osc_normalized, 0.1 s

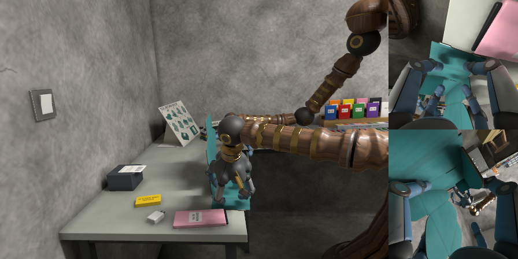R 694 -108 887, 4 94 -35, -24 35 91, 150, tips 0 -82 179, 89 0 179, 0 88 179, -89 0 178. L 709 206 844, 7 -50 -86, 47 78 -41, 72, tips 0 45 179, 45 0 179, 0 -46 179, -45 0 179. Base. Camera 700 992 1236, 14 -97 -21, -99 -13 -8

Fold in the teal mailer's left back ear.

[0.002, -0.001, -0.002, 0.000, 0.000, 0.000, -0.99, 0.000, -0.010, 0.000, 0.000, 0.000, 0.000, 0.000, 0.000, 0.000, 0.000, 0.000, 0.000, 0.061, -0.045, 0.004, -0.010, 0.072, 0.074, 0.26, 0.000, 0.000, 0.000, 0.000, 0.000, 0.000, 0.000, 0.000, 0.000, 0.000, 0.000, 0.000, 0.000, 0.000, 0.000]
